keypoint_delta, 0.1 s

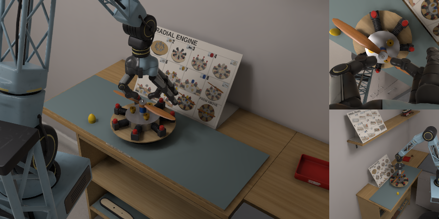R -67 787 1156, 2 100 0, 100 -2 -3, 31, tips 0 -29 158, 30 113 166, 0 25 160, -30 113 167. Base. Camera 1844, 1 59 81, 100 -1 0

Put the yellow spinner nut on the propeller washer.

R502479499489499500502501500t500498500i500511492m500504500r500511491
